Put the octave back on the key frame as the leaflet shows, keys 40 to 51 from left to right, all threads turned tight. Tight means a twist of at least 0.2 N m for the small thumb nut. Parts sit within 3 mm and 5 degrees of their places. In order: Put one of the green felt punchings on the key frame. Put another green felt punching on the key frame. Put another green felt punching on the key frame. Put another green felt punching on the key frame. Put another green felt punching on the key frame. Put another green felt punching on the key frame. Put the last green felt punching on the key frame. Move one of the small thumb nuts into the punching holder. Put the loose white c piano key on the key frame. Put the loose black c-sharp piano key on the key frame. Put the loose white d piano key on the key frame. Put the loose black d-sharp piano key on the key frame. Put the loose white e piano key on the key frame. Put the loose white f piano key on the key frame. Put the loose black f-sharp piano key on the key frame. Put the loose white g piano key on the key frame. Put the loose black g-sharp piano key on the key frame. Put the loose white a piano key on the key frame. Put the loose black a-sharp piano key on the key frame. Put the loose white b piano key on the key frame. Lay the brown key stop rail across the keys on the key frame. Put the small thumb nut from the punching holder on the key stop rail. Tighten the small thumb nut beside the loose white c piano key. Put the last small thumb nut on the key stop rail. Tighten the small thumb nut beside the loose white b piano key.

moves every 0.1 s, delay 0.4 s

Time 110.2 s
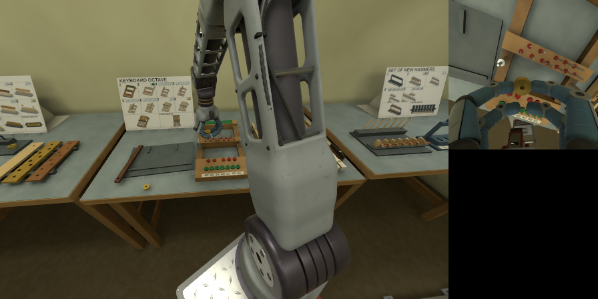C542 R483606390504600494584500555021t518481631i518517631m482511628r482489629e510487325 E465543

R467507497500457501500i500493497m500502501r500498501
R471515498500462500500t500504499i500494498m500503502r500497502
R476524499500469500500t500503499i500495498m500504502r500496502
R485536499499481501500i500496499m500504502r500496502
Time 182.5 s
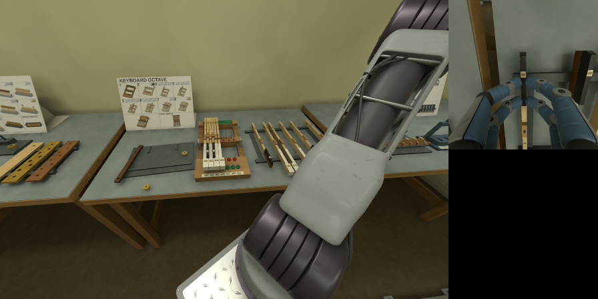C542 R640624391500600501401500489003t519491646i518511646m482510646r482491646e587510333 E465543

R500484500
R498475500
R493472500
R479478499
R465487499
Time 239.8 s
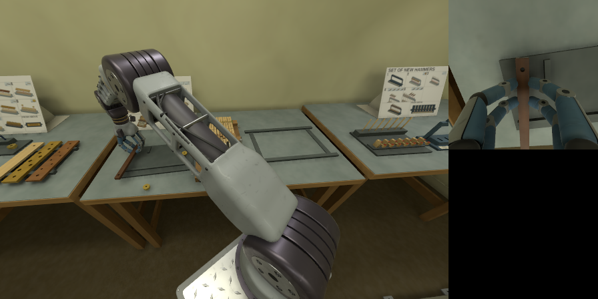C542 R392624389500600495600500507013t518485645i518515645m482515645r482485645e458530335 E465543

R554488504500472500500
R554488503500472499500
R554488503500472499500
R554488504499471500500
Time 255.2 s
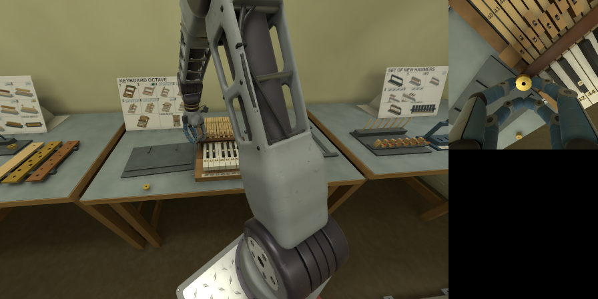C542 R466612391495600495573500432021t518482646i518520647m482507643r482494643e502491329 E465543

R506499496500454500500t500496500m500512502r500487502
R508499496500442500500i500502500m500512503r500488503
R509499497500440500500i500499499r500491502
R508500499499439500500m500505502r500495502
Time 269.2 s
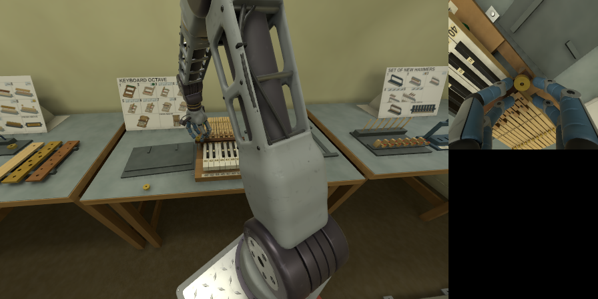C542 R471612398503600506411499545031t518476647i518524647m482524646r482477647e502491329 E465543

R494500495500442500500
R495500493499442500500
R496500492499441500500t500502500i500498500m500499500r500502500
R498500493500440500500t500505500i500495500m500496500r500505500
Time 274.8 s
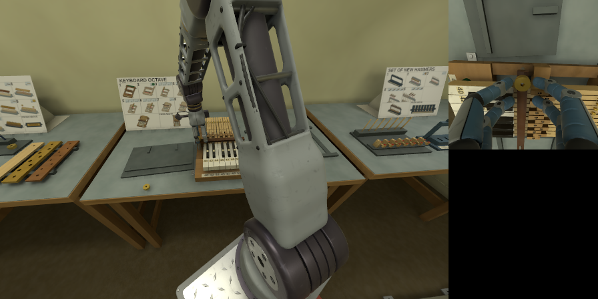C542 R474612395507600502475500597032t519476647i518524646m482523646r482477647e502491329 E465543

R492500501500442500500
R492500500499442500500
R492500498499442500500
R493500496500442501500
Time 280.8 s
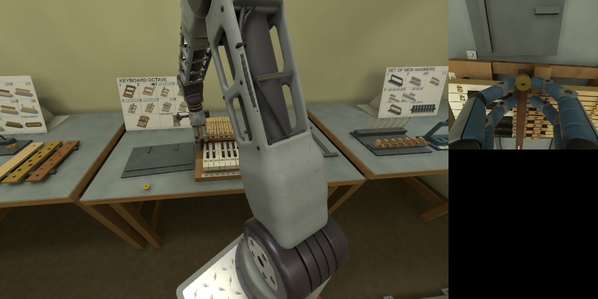C542 R474612395507600501483500599023t518481647i518520647m482518647r482482647e502491329 E465543

Rm500494500r500505500
Rm500494500r500505500
Rr500506500
Rt500508497i500489496m500490495r500510495
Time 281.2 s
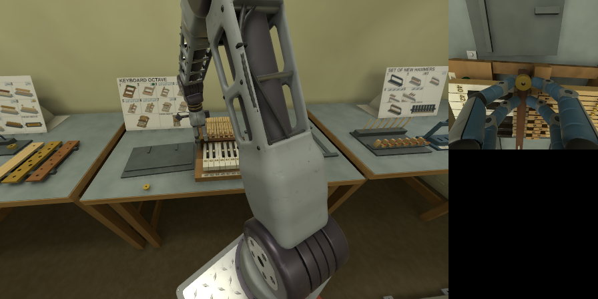C542 R474612395507600501483500599025t519480647i518521647m482511647r482488647e502491329 E465543

Rt499521491i500470486m500472482r500527483
Rt499532482i500455472m500459466r500540467
Rt500534480i500453468m500457462r500543464
R500499500500502500500t501534480i500453468
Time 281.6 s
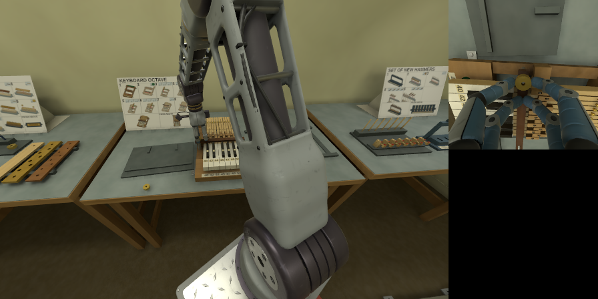C542 R474612395507600501483500599024t519480647i518521647m482506648r482493647e502491329 E465543

R500499498500513500500
R500499496500524500500
R500499496500530500500
R500499496500531500500
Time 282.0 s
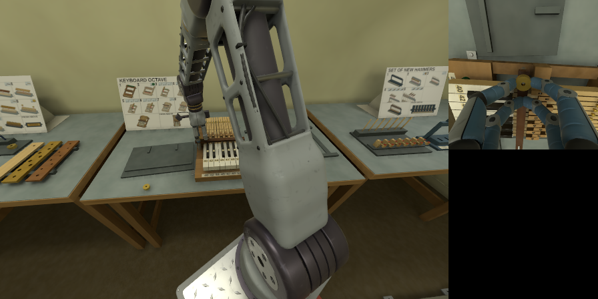C542 R474613395507600501483500599019t518483646i518518646m482504645r482495645e502491329 E465543

R500499496500531500500
R499499496500531500500
R498499496500531500500
R498499496500529500500
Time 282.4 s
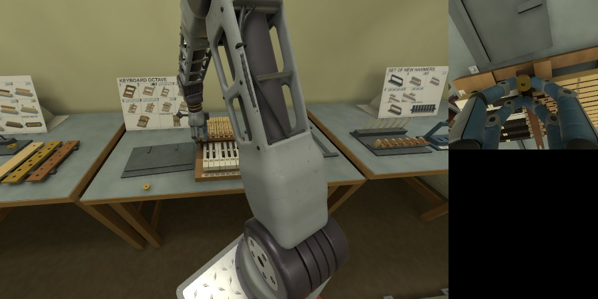C542 R474613393507600498523500597018t519484646i518518646m482504645r482495645e502491329 E465543

R498499498500519500500
hold
R500499500500502500500
hold
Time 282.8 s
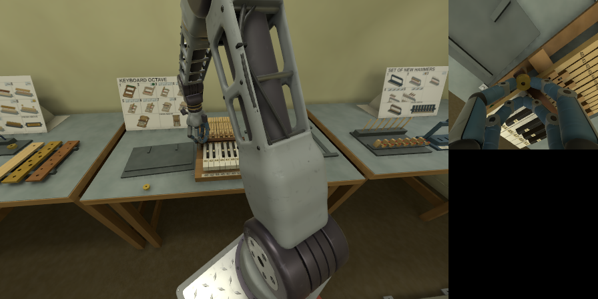C542 R473613391505600496558500581018t518484646i518518646m482504645r482495645e502491329 E465543

R500500500500504500500
R498499499500519500500
R496499497500533500500
R497499498500526500500
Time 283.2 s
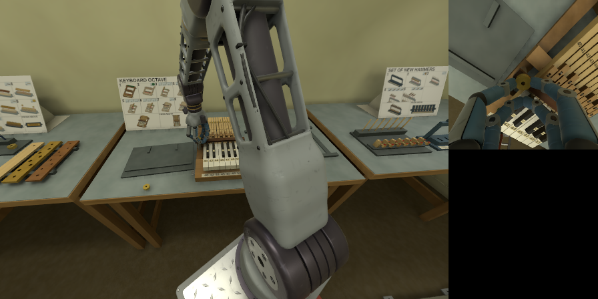C542 R473613391505600495567500574018t518484646i518518646m482504645r482495645e502491329 E465543

R499500499500511500500
hold
Ri499455469
R499499502501503500500i499455469
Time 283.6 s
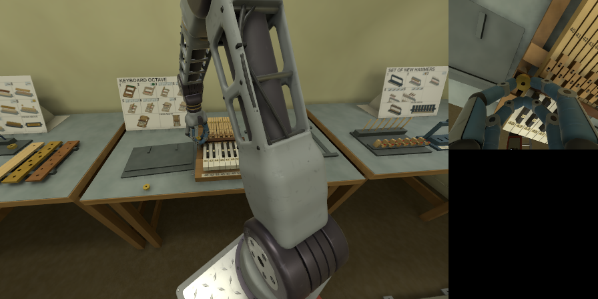C542 R472612390504600494585500552018t517484646i518518646m482504645r482495645e502491329 E465543

R497499502501519500500i499455469
R495499501501532500500i499455469
R495499502501525500500i498455469
Ri498455469
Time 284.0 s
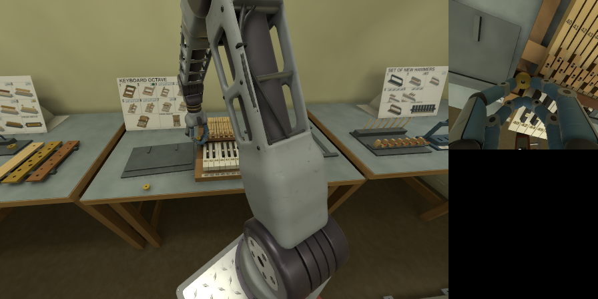C542 R472613389503600493588500548017t518484646i518517646m482504645r482495645e502491329 E465543

R498499507501502501500
R499499507
hold
Rt501525487i500465480m500465475r500534476
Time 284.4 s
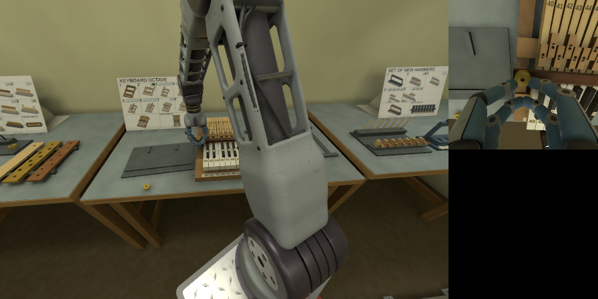C542 R471613388502600492598500518014t517485645i518515645m482504645r482495645e502491329 E465543

Rt500509497i500487495m500487494r500513494
Rt500499500i500500501m500499500r500501500
Ri500501500m500501500r500499500
Rt501500499
Ri500499499m500500499r500500499
R500500501t501500499i500500499m500502499r500498499
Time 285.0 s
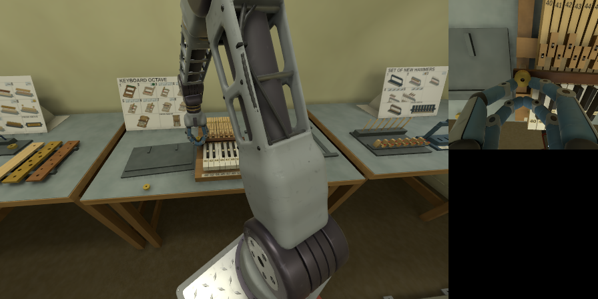C542 R471613388501600492599500517015t517484645i518515645m482504646r482495645e502491329 E465543

Rt501495500i500505500m500508500r500492500
Rt501491500i500510500m500514501r500486501
Rt501491500m500516501r500486501
Rt501496500i500505500
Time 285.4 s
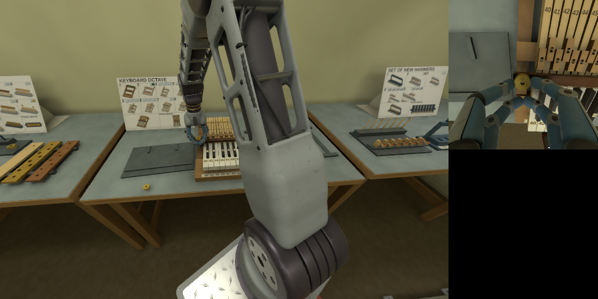C542 R471612389501600493599500517022t517480646i518519646m482506646r482492646e502491329 E465543

Rt500501500i500500501r500495500
Rt500503501i500497501
Rt500503501
Rt500502500r500499500
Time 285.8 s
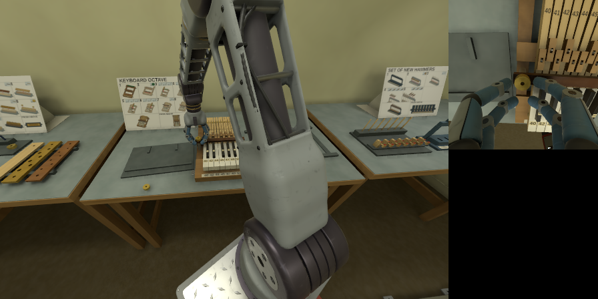C542 R471612390501600493599500517038t518473646i518526646m482518647r482481646e503491329 E465543

hold
Rt500501500
hold
hold
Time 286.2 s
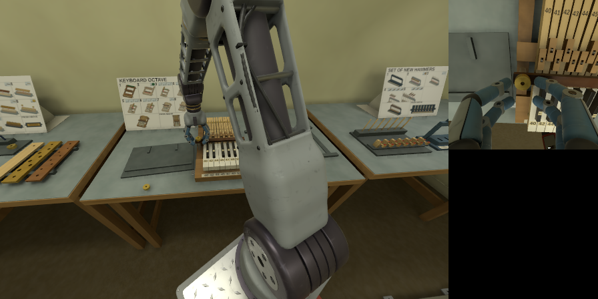C542 R471612390501600493599500517035t518475647i518525647m482524647r482476646e503491329 E465543

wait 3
R500492500
R499484499500499500500
R494480494500493500500
R488483488500484500500
R478493478500472500500
R469507469500461500500
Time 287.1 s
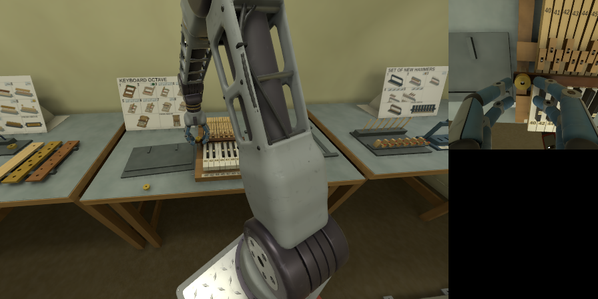C542 R471611389501600493599500517033t518475647i518525647m482524647r482476646e503491328 E465543

R464515464500454500500
R462516461500451500500
R461516460499450500500
R461517460499450501500
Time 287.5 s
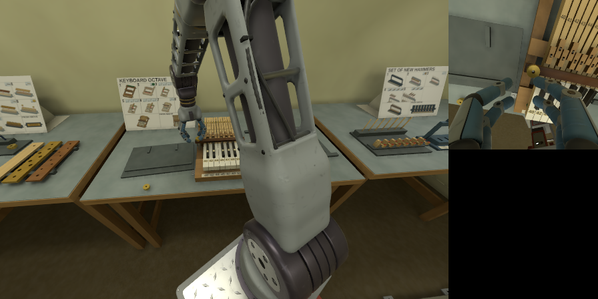C542 R465605384502600494592500539033t518475647i518525647m482524647r482476646e502488323 E465543

R462517461499450501500
R462517460500450501500
R463516462500452501500
R466515465499455501500
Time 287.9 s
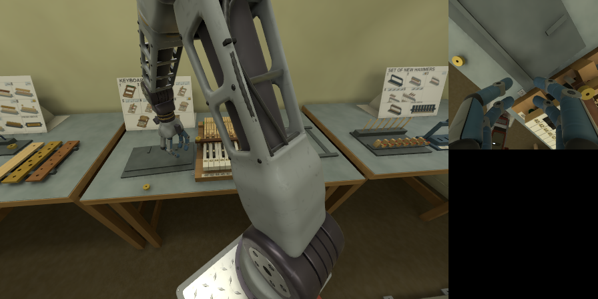C542 R450611368507600497544500590033t518475647i518525647m482524647r482476646e492488317 E465543

R473513472499464500500
R480512479500474500500
R489512489500486501500
R496512496499495501500
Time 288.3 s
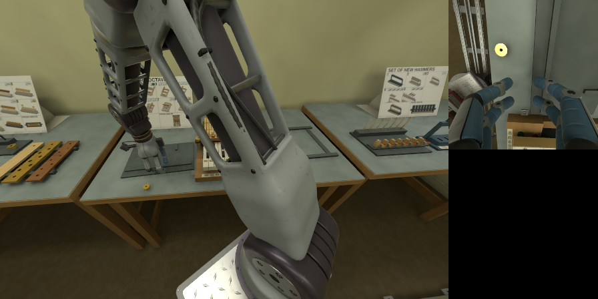C542 R433619352507600502473500596033t518475647i518525647m482524647r482476646e482490310 E465543

R500507499
R500503500500500500500
hold
R500500500
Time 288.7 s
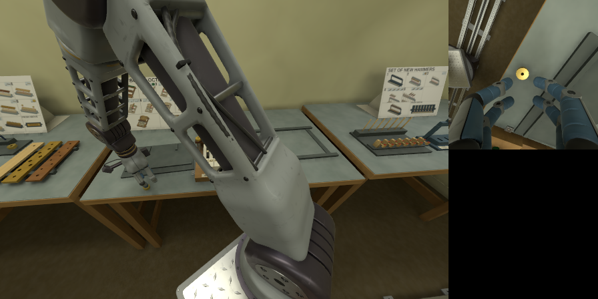C542 R424624343505600505437500578033t518475647i518525647m482524647r482476646e475493307 E465543

hold
hold
hold
R500504500
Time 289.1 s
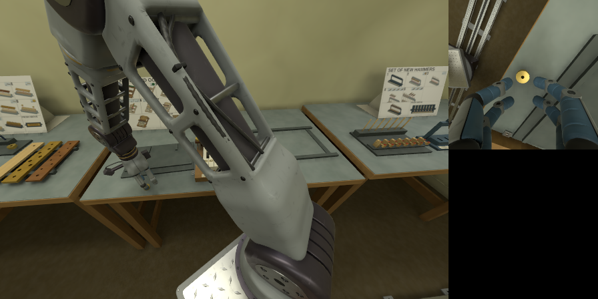C542 R424626342505600504436500577033t518475647i518525647m482524647r482476646e474494307 E465543

R500508500
R500511499
R501512499t500502500i500497500m500498500r500501500
R501511499t500505500i500494500m500495500r500505500
R500508500t500505500m500495500
R500504500t500505500i500494499m500495500
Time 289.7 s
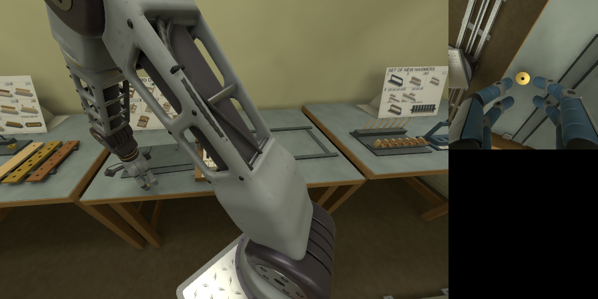C542 R424628342505600504437500577033t518475647i518525647m482524647r482476646e473494308 E465543

R500502500t500505500i500494499m500495500r500505500
Rt500501500i500499500m500495500
Rt500502499i500498499m500499499r500501500
Rt500510496i500486495m500488495r500511496
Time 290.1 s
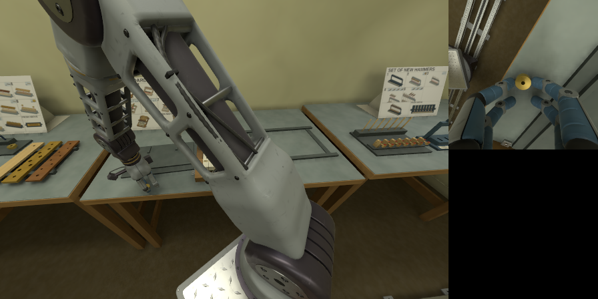C542 R424632342505600504436500577024t518480647i518520647m482520647r482480646e471496309 E465543

Rt500519492i500474488m500478489r500522490
Rt500524489i500466483m500471485r500528485
Rm500480489r500520489
R500498500t500522490i500468485m500483491r500517491
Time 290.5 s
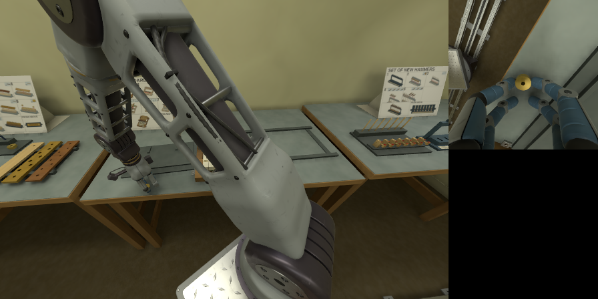C542 R424632342505600504437500577023t518481647i518520647m482516646r482483646e471497309 E465543

R500492500500499500500i500470486m500485492r500516492
R502485502500498500500t500521491m500485493r500515492
R510482507500493500500t500520491i500471487m500486493r500515493
R521481513500486500500t500520492i500472487m500487493r500514493
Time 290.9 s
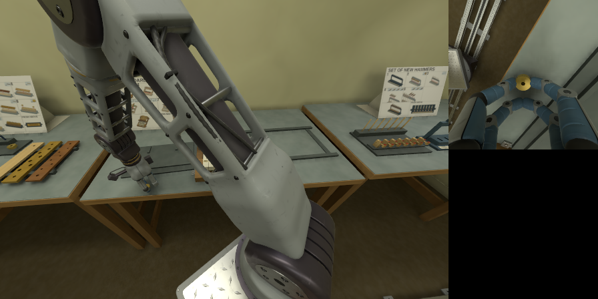C542 R424633342505600504437500577019t518483646i518518646m482504641r482494642e471497309 E465543

R535482521500477500500t500519492i500473488
R545483528500470500500m500488494r500513494
R550483531500467500500t500518492i500474489m500489494r500512494
R552483531500466500500t500517493i500475490m500490495r500511495
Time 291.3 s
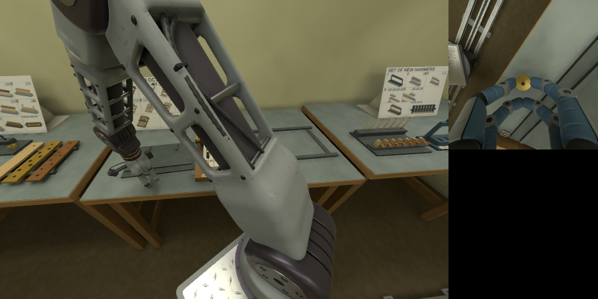C542 R427627344505600505431500572019t518483646i518518646m482504642r482493642e474494308 E465543

R552484532500465500500i500476490
R551484532500465499500t500516493m500491495r500510495
R551483532500466499500t500516494i500476490m500491496
R552483532500466500500i500477491m500492496r500509496
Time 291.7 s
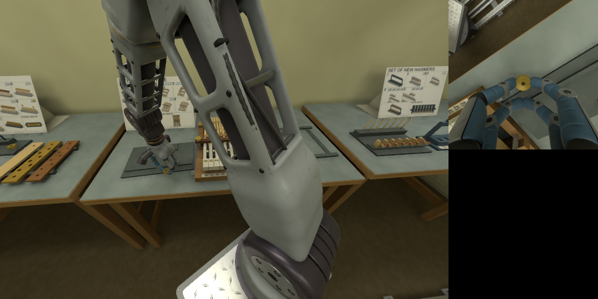C542 R446619356502600506407499536019t518483646i518518646m482504642r482493643e488487310 E465543

R552484532500465500500
R551484532500465499500t501515494
R551484532501465499500i500478491m500493496r500508496
R551484532501465500500t500514495i500479492m500494498r500507497
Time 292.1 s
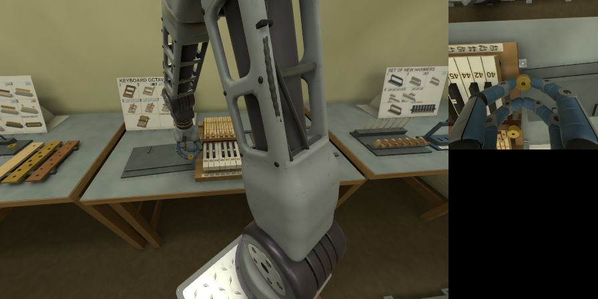C542 R468612369498600506401499487020t518483646i518518647m482504642r482493643e503482311 E465543

R551484532500465500500t500513495i500480492r500506497
R550485532500466499500m500495498
R546488529500469499500i500481493r500505498
R540494525500473500500t500512495i500482493m500496498
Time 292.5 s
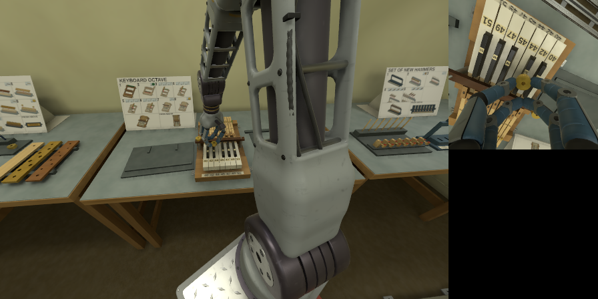C542 R490605383495600505420499440020t519483647i518519647m482505642r482493643e515480313 E465543

R529508518500480500500r500504498
R518520511501487499500
R508521505501494499500
R503515501
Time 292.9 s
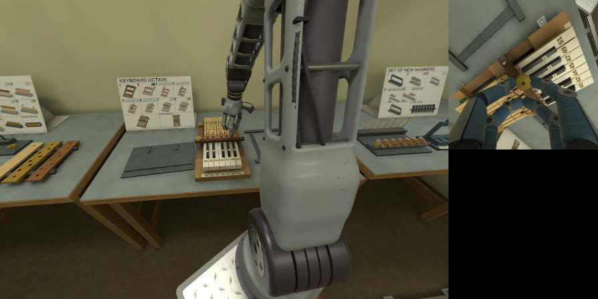C542 R511599396493600502456499410020t518483647i518519647m482505643r482493643e524481318 E465543

R500508500t500513495i500481492m500495497r500506497
hold
R500500500
Rt500514494i500480492m500494497r500507497
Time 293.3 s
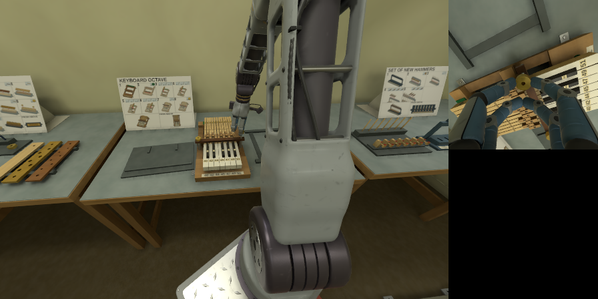C542 R518606400493600502472500404020t518482647i518519647m482505643r482493643e527485325 E465543

Ri500479492m500493497r500508497
Rt500515494
Ri500478491m500492497r500508496
hold
Rt500514495i500479492m500493497r500507497
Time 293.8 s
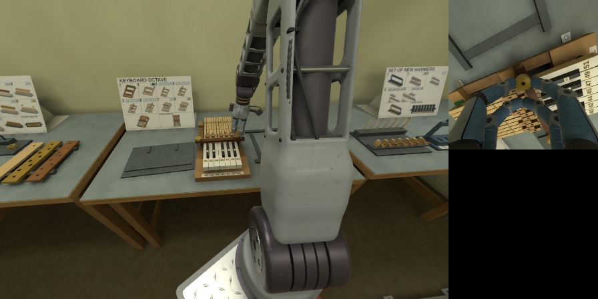C542 R518608400493600502471500404020t518483647i518518647m482505642r482493643e527485327 E465543

R500503501500499500500
R500506501t500513495i500480493m500494498r500506498
R500507501i499481493m500495498r500505498
R501507500t500512495i499482493m500496498
R500507500i499483494m500497498r500504498
R500506500t500511496i499484494m500498499r500503498
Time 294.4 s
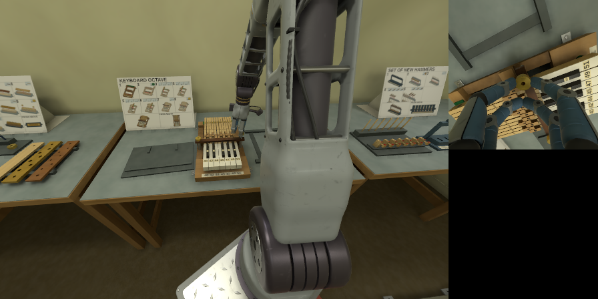C542 R518608400493600502472500404020t518482647i518518647m482505642r482493643e527486327 E465543

Ri499484494
Ri499483493m500496498
Rt500512496i499481493m500495498r500505498
Rt500512495i499479492m500494497r500506497
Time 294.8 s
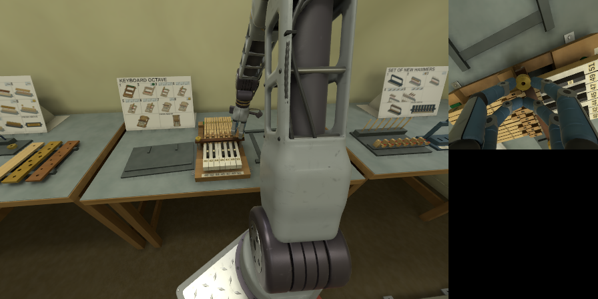C542 R518611400493600502472500404020t518483647i518519647m482505643r482493643e527487329 E465543

R500502501500504500500t501513495i499478492m500493497r500508497
R502502503500524500500i499479492r500507497
R503502506500546500500i499479492
R505502506500557500500t500513495i499479492
R506502505500558500500
R507501503500558500500
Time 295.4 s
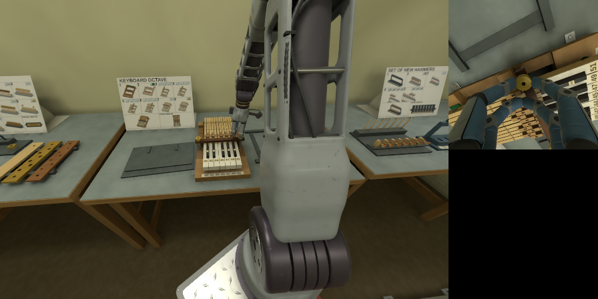C542 R518612400493600502470500405020t518483646i518519647m482505642r482493643e527487329 E465543

R508502502500558499500
R508502500500557499500
R507501499501557500500
R507501497501559500500
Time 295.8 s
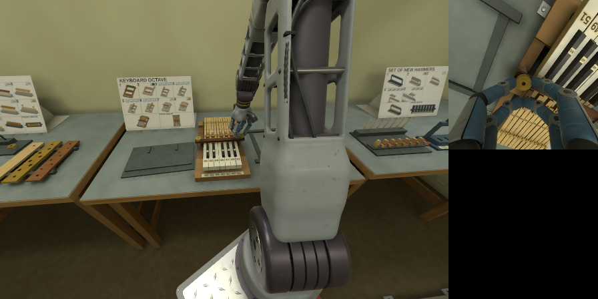C542 R520612403496600506414500450020t519483646i518519647m482505642r482493643e527487329 E465543

R506502495500560499500
R505502494500560499500
R504502493500560499500
R502501492500561500500
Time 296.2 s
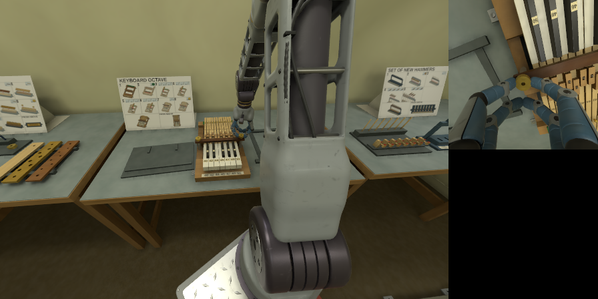C542 R523612403502600506405500530020t518482647i518518646m482505642r482493643e527487329 E465543

R500501492500561500500
R498501492500561499500
R497502492500561499500
R495502493500560499500
